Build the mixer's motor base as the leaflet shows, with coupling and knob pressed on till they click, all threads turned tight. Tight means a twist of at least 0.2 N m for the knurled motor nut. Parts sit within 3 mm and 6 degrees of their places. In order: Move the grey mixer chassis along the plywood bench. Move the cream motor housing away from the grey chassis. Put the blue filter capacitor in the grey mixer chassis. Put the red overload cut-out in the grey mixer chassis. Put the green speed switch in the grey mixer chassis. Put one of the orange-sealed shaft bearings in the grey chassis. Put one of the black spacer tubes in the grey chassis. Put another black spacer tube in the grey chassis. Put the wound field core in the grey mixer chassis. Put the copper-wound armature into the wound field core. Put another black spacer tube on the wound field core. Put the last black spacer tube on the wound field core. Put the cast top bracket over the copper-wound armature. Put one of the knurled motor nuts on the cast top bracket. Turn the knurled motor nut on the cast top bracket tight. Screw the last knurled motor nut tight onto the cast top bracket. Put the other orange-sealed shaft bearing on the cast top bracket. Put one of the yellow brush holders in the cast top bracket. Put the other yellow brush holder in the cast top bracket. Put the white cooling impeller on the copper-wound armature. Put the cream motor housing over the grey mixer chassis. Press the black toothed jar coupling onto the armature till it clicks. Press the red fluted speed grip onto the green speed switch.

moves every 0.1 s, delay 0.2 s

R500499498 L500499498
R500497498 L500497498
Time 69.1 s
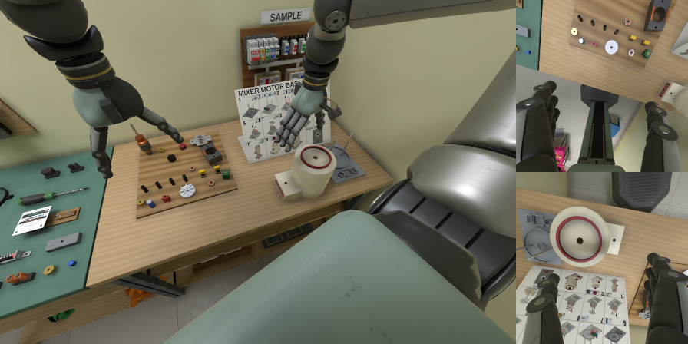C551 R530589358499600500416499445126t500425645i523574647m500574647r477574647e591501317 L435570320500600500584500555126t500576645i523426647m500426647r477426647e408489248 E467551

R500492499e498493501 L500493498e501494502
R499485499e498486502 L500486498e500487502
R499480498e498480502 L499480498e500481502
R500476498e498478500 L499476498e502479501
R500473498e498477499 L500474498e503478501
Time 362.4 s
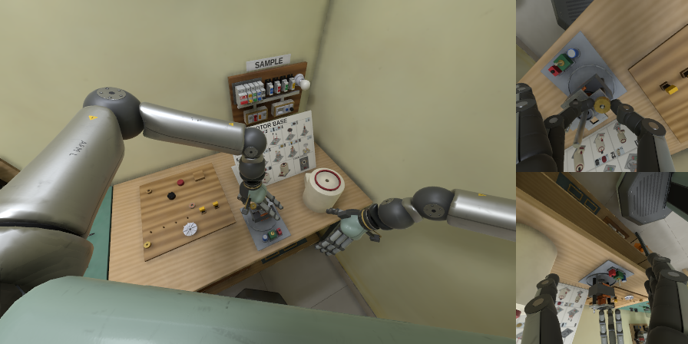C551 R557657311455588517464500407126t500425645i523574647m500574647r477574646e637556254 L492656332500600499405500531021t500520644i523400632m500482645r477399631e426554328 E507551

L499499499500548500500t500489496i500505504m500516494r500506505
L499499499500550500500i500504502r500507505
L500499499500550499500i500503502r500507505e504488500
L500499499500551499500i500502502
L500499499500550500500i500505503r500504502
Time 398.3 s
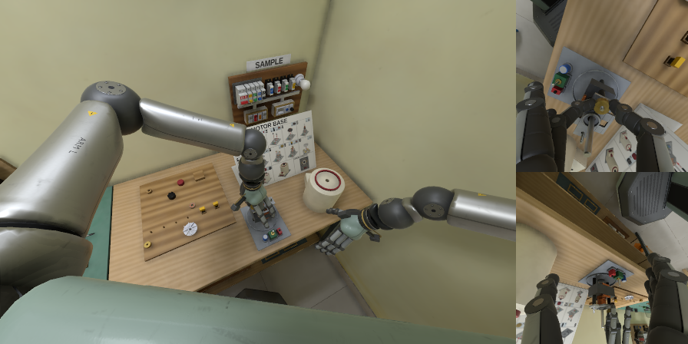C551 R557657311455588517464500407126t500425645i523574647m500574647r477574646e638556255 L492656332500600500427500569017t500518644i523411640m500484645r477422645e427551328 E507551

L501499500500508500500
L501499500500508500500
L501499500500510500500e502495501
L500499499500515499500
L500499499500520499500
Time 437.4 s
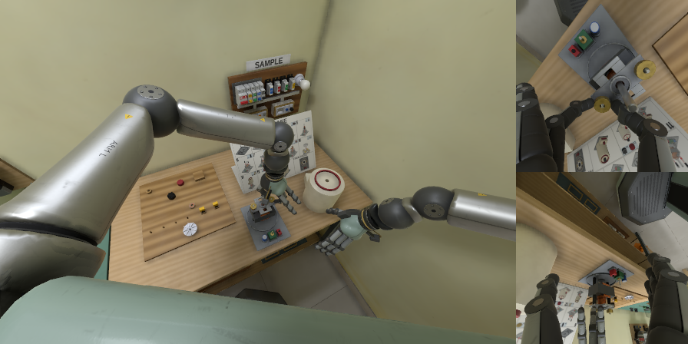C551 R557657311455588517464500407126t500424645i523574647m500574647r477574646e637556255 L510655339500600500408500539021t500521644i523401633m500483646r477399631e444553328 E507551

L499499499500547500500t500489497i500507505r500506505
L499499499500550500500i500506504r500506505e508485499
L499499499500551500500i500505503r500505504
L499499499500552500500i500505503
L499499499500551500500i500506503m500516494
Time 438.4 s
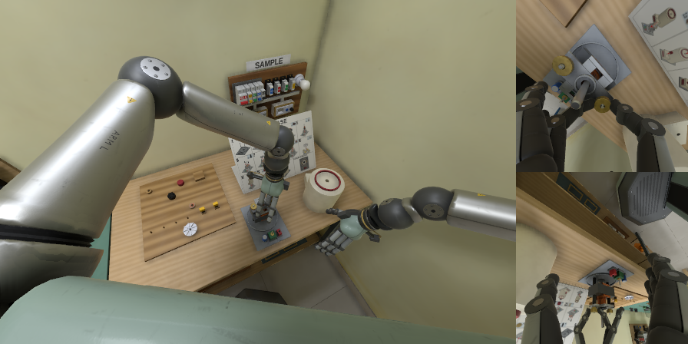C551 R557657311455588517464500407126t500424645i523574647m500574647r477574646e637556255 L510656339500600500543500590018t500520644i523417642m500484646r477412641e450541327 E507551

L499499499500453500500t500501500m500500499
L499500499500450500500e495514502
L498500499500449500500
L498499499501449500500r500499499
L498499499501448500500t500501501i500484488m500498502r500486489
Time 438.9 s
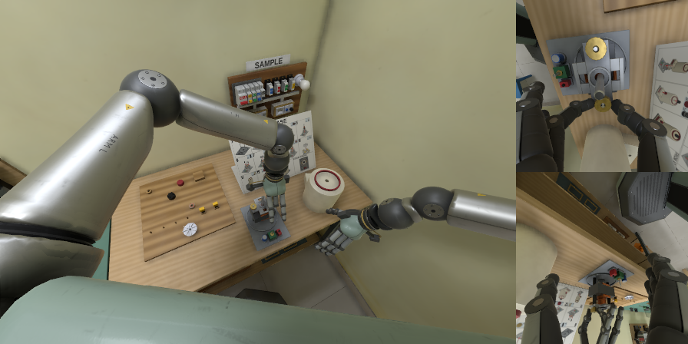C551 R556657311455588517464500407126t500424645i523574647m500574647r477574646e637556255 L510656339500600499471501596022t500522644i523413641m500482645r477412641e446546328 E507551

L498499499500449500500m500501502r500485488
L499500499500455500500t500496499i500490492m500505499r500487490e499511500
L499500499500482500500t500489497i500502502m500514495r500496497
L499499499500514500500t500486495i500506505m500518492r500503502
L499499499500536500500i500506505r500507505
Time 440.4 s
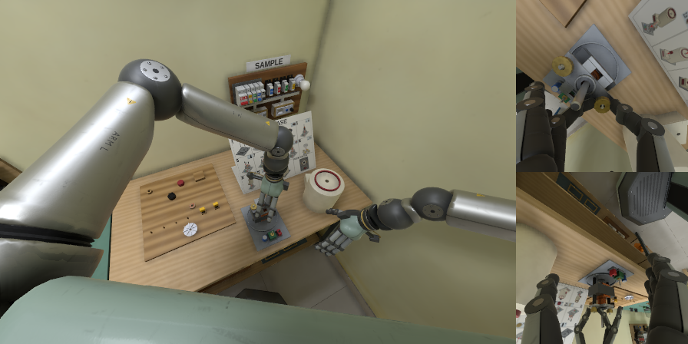C551 R557657311455588517464500407126t500424645i523574647m500574647r477574646e637556255 L510656339500600500543500590018t500519645i523412641m500483646r477416642e449542327 E507551

L499499499500453500500t500501500
L498499499500450500500t500501500m500499500
L497499499500449500500t500501500
L498500499500448500500
L499500499501448500500i500484487m500501501r500486489
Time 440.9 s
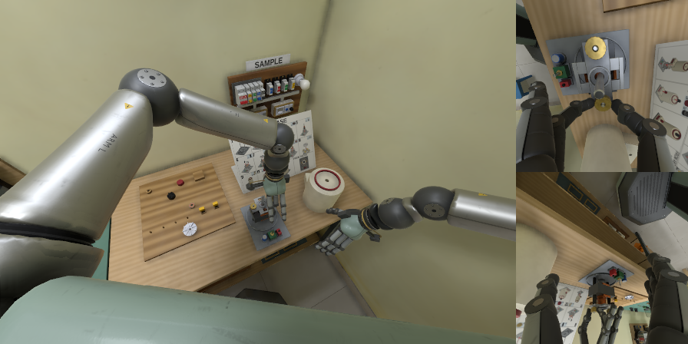C551 R556656311455588517464500407126t500424645i523574647m500574647r477574646e637556255 L510655339500600499471501596023t500522645i523413642m500482646r477412641e446545328 E507551

L499499499501449500500t500498500m500501500e497514501
L499499499500453500500t500494498i500488491m500508497r500490492
L499499499500470500500t500489496i500497497m500515494r500501500
L498500499t500488495i500503502m500517493r500506505
Lt500489496i500506505r500506505
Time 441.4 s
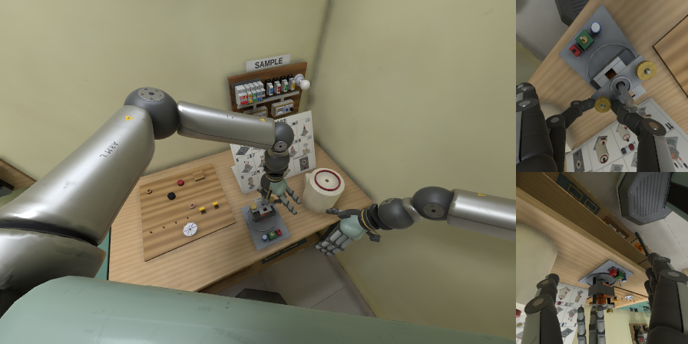C551 R557657311455588517464500407126t500424645i523574647m500574647r477574646e637556255 L510656339500600500407500536020t500521644i523402633m500483646r477400631e443554328 E507551

Li500507505m500517494r500506505
L499499499500502500500t500489497i500507505r500506505
L499499499500512500500i500506504
L499499499500525500500i500506504r500503502e505491499
L499499499500538500500t500489496r500503502
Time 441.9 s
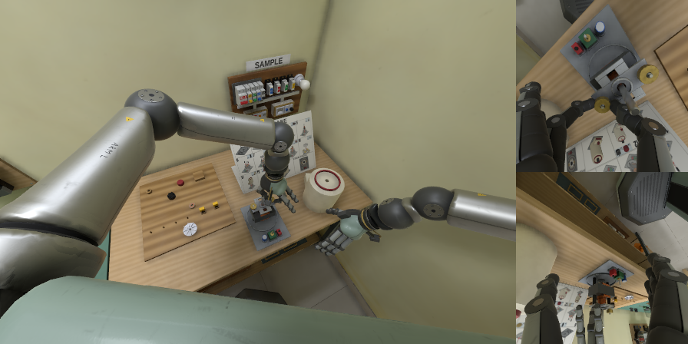C551 R556657311455588517464500407126t500424645i523574647m500574647r477574646e637556255 L510656339500600500406500535018t500519644i523410639m500484646r477409639e443555328 E507551

L499499499500547500500
L499499499500550500500
L499499499500551500500e509485498
L499499499500551500500
L500499499500550500500
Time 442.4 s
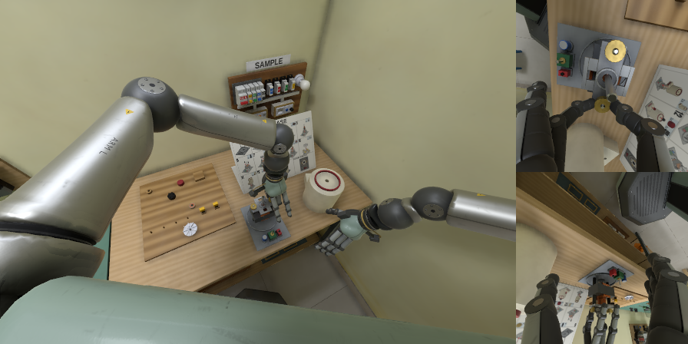C551 R557657311455588517464500407126t500424645i523574647m500574647r477574646e637556255 L510656339500600500459500591018t500519644i523415642m500484646r477412641e445549328 E507551

L500499499500551500500
L500499499500545500500t500492497m500513495e510485497
L500499499500518500500t500497499m500504499
L500499498500486500500t500501500m500499500
L500499498500464499500
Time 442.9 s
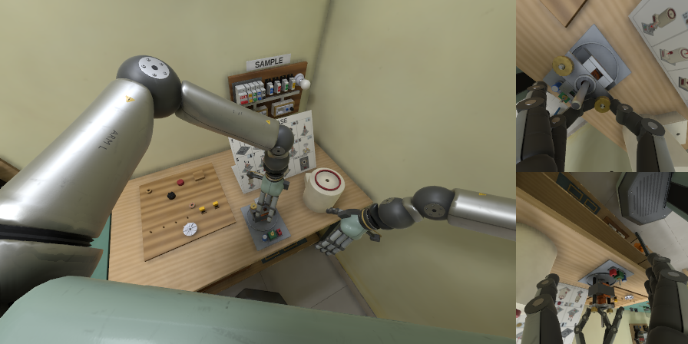C551 R557656311455588517464500407126t500424645i523574647m500574647r477574646e637556254 L510655339500600500543500590018t500520644i523415642m500484646r477412641e449540327 E507551

L499499499500453499500t500501500
L498500499500449500500t500501500m500500499
L497500499500449500500t500501500m500499500
L498499499501449500500e496514501
L499499499500449500500i500482487m500500501r500485488
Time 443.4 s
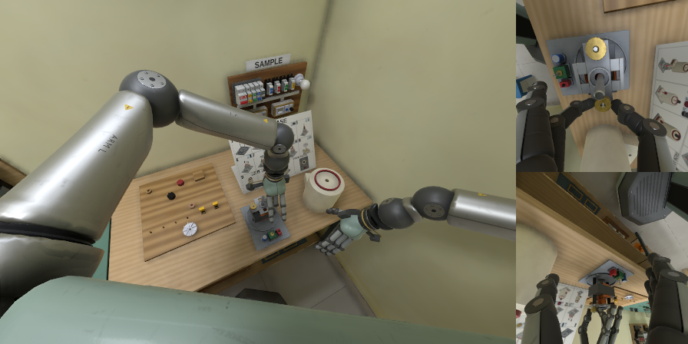C551 R556657311455588517464500407126t500424645i523574647m500574647r477574646e637556255 L510656339500600499470501595022t500522645i523415642m500482646r477412641e446546328 E507551

L500499499500449500500t500498500m500502500
L499500499500454500500t500493498i500489492m500509497r500491493
L498500499500483500500t500488496i500501501m500517493r500504503e501503501
L498499499500514500500t500487496i500506505m500518493
L499499499501536500500i500507506r500506505
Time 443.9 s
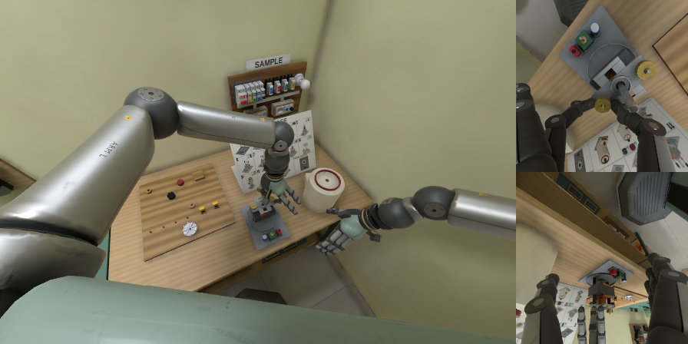C551 R557656311455588517464500407126t500424645i523574647m500574647r477574646e637556254 L510655339500600499408500539019t500521644i523400631m500484646r477400631e443554328 E507551

L499499499500547500500i500507505r500507505
L499499499500550500500r500507504e507485499
L499499499500551500500i500504503r500505504
L499498499500552500500i500505503r500506504
L500499499500551500500i500504502r500506503
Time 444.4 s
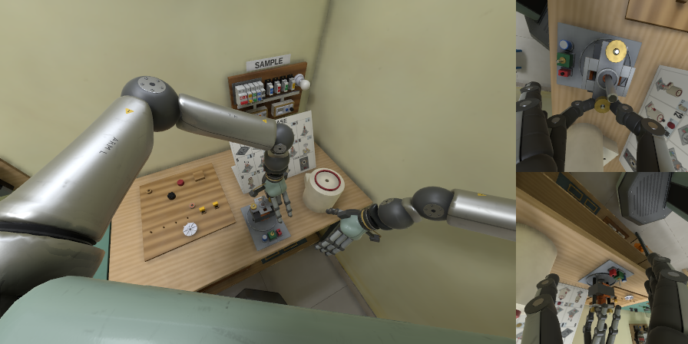C551 R557657311455588517464500407126t500424645i523574647m500574647r477574646e637556255 L510656339500600500459500591018t500520644i523409639m500484646r477411640e445549328 E507551

L500499499500551500500i500502501r500502501e511484497
L500498499500546500500t500491497i500501500m500513495
L500499499500518500500t500497499i500499500m500505499
L500499498500486499500t500501500m500499500
L500499498500464499500
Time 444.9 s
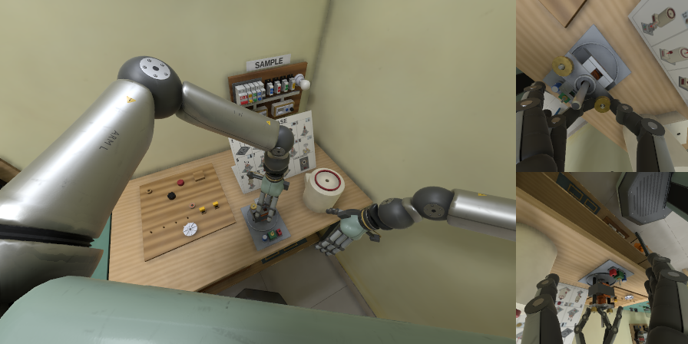C551 R557657311455588517464500407126t500424645i523574647m500574647r477574646e637556255 L510656339500600500543500590018t500520644i523414641m500484646r477415642e450541327 E507551

L499499499500453500500t500501500
L498499499500449500500t500501500m500500499
L498499499500448500500t500501500m500499500e494514502
L498500499500448500500i500499499m500499500
L499500499500449500500t500498500i500485488m500500501r500483487
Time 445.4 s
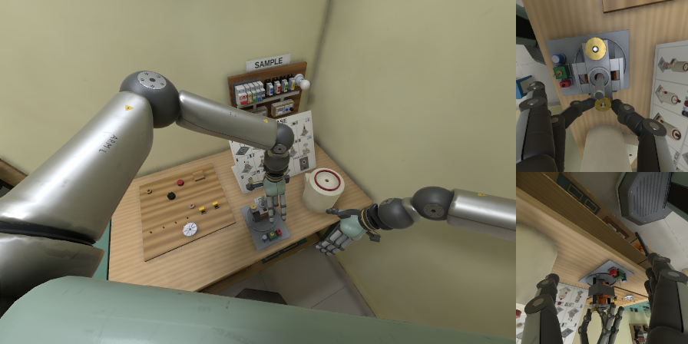C551 R556657311455588517464500407126t500424645i523574647m500574647r477574646e637556255 L510656339500600500470500595023t500522645i523413641m500482646r477415642e446547328 E507551

L499499499501449500500t500499500m500499501
L499499499501455500500t500495498i500487490m500507498r500488491e500505501
L499499499500483500500t500490497i500496497m500515495r500502501e505490500
L499499499500514500500t500487495i500503502m500519492r500506505
L499499499500536500500t500488496i500507505r500506505
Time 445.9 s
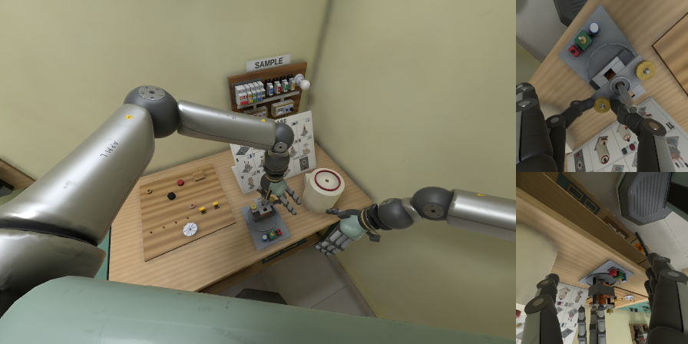C551 R557657311455588517464500407126t500424645i523574647m500574647r477574646e637556255 L510656339500600500408500539020t500521644i523401633m500483646r477399631e444553328 E507551

L499499499500546500500t500488496i500507505r500507505
L499498499500551500500i500507504m500517493r500507504
L499498499500551500500i500507504r500507504
L499499499500551500500i500507504r500507504
L500499499500551500500i500507504r500507504
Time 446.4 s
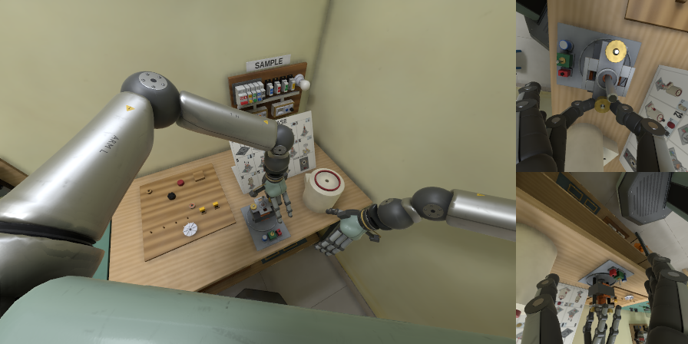C551 R557657311455588517464500407126t500424645i523574647m500574647r477574646e637556255 L510656339500600500459500591018t500520644i523411639m500484646r477411639e447547328 E507551

L500498499500552500500i500507504r500506503
L500498499500546500500t500491497i500504502m500513495
L500498499500517500500t500497499i500499499m500505499r500499499
L500499498500486499500t500501500i500496498m500500499r500496498e500502500
L500499498500464499500m500500499
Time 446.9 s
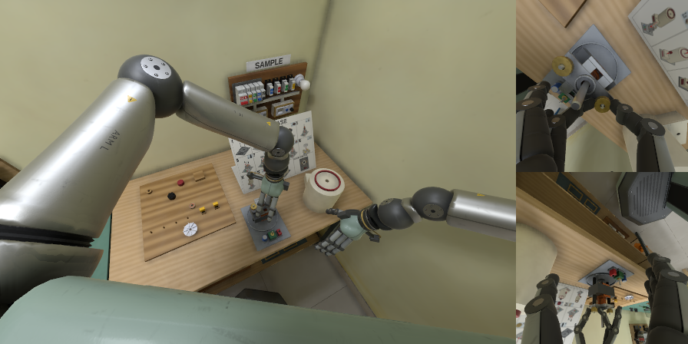C551 R557657311455588517464500407126t500424645i523574647m500574647r477574646e637556255 L510656339500600500543500590018t500520644i523419644m500484646r477419643e450540327 E507551

L499499499500453500500t500501500m500500499
L498499499500448500500t500501500i500499499m500499500
L498499499500448500500
L498500499500449500500
L498500499500450500500t500499500i500482488m500500501r500483488e495513502
